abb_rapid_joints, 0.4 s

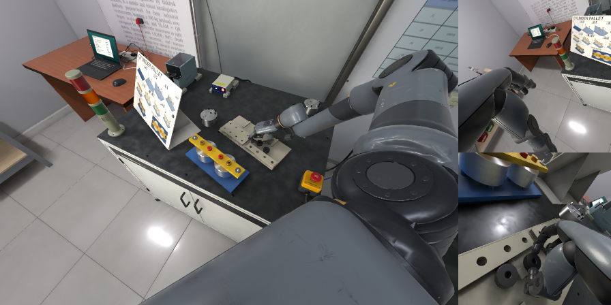R joints 64 82 -123 85 24 25 51, 507 -413 26, 1 2 -100, 71 70 2, 13, tips 17 26 108, 26 65 109, 6 44 66, -13 41 58. L joints -1 92 48 121 97 -98 32, 429 392 552, 0 0 -100, -100 0 0, 96, tips 17 13 122, 29 -106 123, 6 -107 125, -18 -107 121. Torso joints 810. Base. Head -28 54. Camera 115 -35 674, 51 -28 -81, -48 -88 0
T_ROB_R: MoveAbsJ [64.0,81.7,-122.5,85.0,23.5,24.7,51.5], vmax, fine, tool0;
T_ROB_R: g_MoveTo 12.6;
T_ROB_R: Set_thumb [17.2,25.7,107.6];
T_ROB_R: Set_index [25.6,65.4,109.4];
T_ROB_R: Set_middle [5.6,44.1,66.0];
T_ROB_R: Set_ring [-13.4,41.1,58.0];
T_ROB_L: MoveAbsJ [-0.6,92.0,48.0,120.6,96.8,-98.1,32.2], vmax, fine, tool0;
T_ROB_L: g_MoveTo 96.0;
T_ROB_L: Set_thumb [16.9,12.7,121.9];
T_ROB_L: Set_index [29.1,-106.0,123.5];
T_ROB_L: Set_middle [5.6,-106.9,124.6];
T_ROB_L: Set_ring [-18.0,-107.0,121.0];
Set_torso [809.7];
Set_base [0.0,0.0,0.0];
Set_head [-28.4,54.3];

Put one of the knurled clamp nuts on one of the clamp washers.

T_ROB_R: MoveAbsJ [65.8,82.8,-123.6,86.0,22.1,24.8,53.1], vmax, fine, tool0;
T_ROB_R: g_MoveTo 0.0;
T_ROB_R: Set_thumb [18.3,30.4,105.4];
T_ROB_R: Set_index [25.6,58.2,106.6];
T_ROB_R: Set_middle [5.6,45.1,63.5];
T_ROB_R: Set_ring [-13.4,42.5,56.2];
